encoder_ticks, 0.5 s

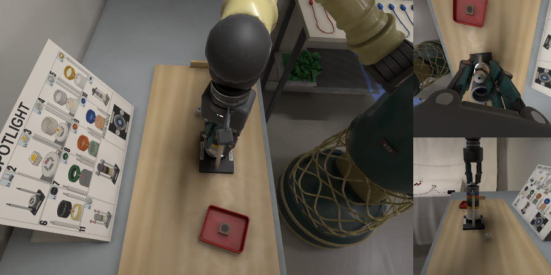R joints 133 34 64 94 -56 -88 8, 739 -135 213, 1 1 -100, 68 -74 0, 30. Torso joints 414. Camera 895 86 655, -25 -46 -85, -91 41 5
3558,2439,2771,3113,1410,1042,2142,30,414

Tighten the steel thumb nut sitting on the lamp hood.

3490,2472,2886,3145,1359,984,1483,30,415
